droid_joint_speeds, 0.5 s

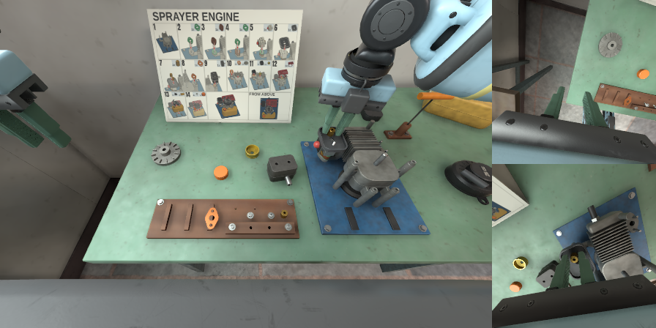R joints 127 41 -84 102 95 -99 75, 518 -197 111, 1 -1 -100, -24 -97 0, 18. L joints 147 67 -90 120 -70 105 -125, 413 319 188, 0 0 -100, 0 -100 0, 36. Torso joints 330. Base. Head 0 54. Camera 211 0 400, 58 0 -81, 0 -100 0

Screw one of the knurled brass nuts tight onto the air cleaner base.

[0.00, 0.00, 0.00, 0.00, 0.00, 0.00, 0.00, 1.00, 0.00, 0.00, 0.00, 0.00, 0.00, 0.00, 0.00, 0.68, 0.000, 0.000, 0.000, 0.000, 0.00, 0.00]
